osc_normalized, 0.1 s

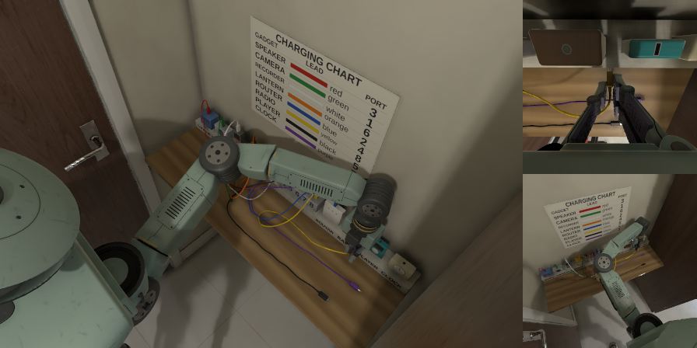R 724 -255 55, -2 0 -100, 3 -100 0, 10. Base. Camera 232 -410 960, 43 44 -79, 73 -69 1

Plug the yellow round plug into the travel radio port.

[0.020, 0.001, 0.014, 0.004, -0.038, 0.000, 0.88, 0.000, 0.000, 0.000]
